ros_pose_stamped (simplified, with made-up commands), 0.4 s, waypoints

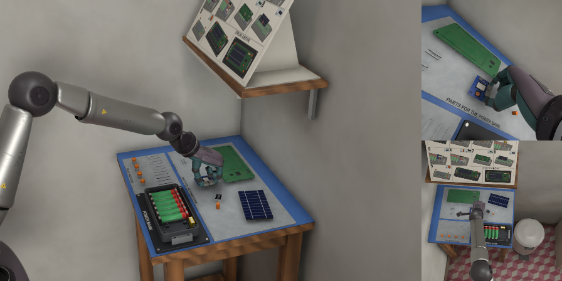R 693 15 20, 2 -1 -100, 96 -28 3, 15, tips 15 25 124, 16 68 125, 6 43 70, -10 40 62, -21 39 56. Base. Camera -9 -928 771, 53 71 -47, 80 -60 0
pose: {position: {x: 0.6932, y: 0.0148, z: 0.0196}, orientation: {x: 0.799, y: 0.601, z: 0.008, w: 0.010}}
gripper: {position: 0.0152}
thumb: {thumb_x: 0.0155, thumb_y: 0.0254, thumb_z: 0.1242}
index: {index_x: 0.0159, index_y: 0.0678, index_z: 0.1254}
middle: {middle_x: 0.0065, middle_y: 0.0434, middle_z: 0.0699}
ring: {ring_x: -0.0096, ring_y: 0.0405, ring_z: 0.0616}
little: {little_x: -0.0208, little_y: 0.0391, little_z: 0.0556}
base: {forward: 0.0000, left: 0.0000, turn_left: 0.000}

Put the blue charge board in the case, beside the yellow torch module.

pose: {position: {x: 0.6715, y: -0.0016, z: 0.0558}, orientation: {x: 0.802, y: 0.598, z: 0.002, w: 0.014}}
gripper: {position: 0.0003}
thumb: {thumb_x: 0.0162, thumb_y: 0.0373, thumb_z: 0.1214}
index: {index_x: 0.0174, index_y: 0.0549, index_z: 0.1223}
middle: {middle_x: 0.0065, middle_y: 0.0434, middle_z: 0.0655}
ring: {ring_x: -0.0100, ring_y: 0.0409, ring_z: 0.0573}
little: {little_x: -0.0206, little_y: 0.0394, little_z: 0.0526}
